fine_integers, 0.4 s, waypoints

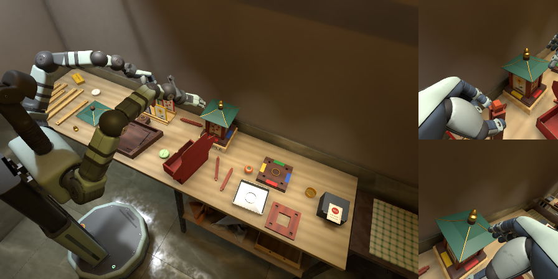R 658 -208 360, 36 31 -88, 65 -76 -1, 81, tips 13 -10 103, 18 89 104, 3 90 105, -11 90 102. L 586 -3 371, -5 -59 -81, -100 3 4, 8, tips 12 -23 105, 13 -51 105, 5 -37 60, -8 -34 52. Base. Camera 38 -823 1204, 48 39 -79, 66 -75 3
65822,-20814,36003,-27113,-9919,-6825,8060,1253,-1034,10329,1774,8899,10427,330,8963,10528,-1055,8991,10218,58581,-252,37082,18276,-18603,5522,773,1239,-2343,10458,1344,-5054,10525,532,-3698,5955,-849,-3377,5249,0,0,0

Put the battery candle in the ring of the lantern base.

65816,-20450,36071,-27148,-9942,-6817,8060,1251,-1032,10330,1776,8897,10428,329,8961,10529,-1056,8988,10219,58571,106,37097,18253,-18582,5551,0,1263,-2685,10383,1383,-4749,10436,525,-3678,6007,-851,-3378,5240,-296,3616,2010
